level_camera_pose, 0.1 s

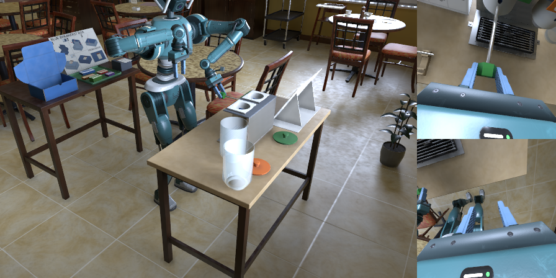R -142 618 1685, 0 100 0, -57 1 -82, 49. L 89 842 1931, 51 79 -34, -56 0 -83, 39. Base. Camera 1009, 0 51 86, 100 -1 0
R464654671500600500443501418049 L522710733551579466444500417039 B500500500

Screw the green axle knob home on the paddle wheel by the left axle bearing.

L523710732551579466444500417029
